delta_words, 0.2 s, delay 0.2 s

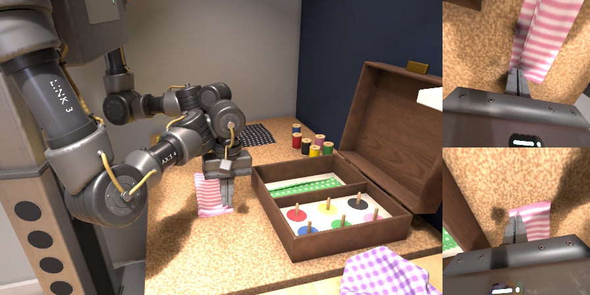R -13 435 599, -5 100 -5, -98 -6 -19, 2. L -37 434 759, -3 99 -12, -98 -5 -19, 2. Camera 461, -3 44 90, 100 6 0

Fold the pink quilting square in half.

R right 7 down 5 away 1 tipleft 1 open 20 L right 8 down 4 away 1 tipleft 1 open 20
